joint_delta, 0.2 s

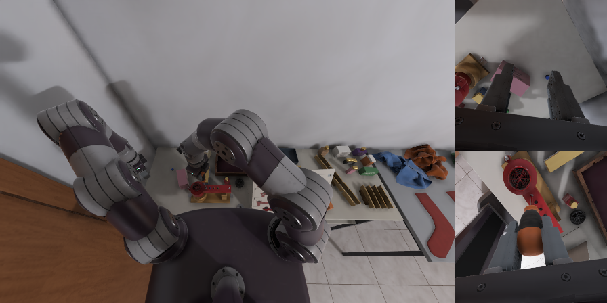R joints -50 25 30 88 0 36 164, 326 125 1073, 1 0 -100, 91 -41 0, 29. L joints 38 36 20 101 0 24 -85, 362 422 1017, -1 -1 -100, 74 68 -1, 46. Torso joints 865. Base. Head 0 56. Camera 14 3 1729, 56 0 -83, 0 -100 0

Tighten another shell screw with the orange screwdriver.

R499496500503502502275489 L500499500501500499499500 B500500500
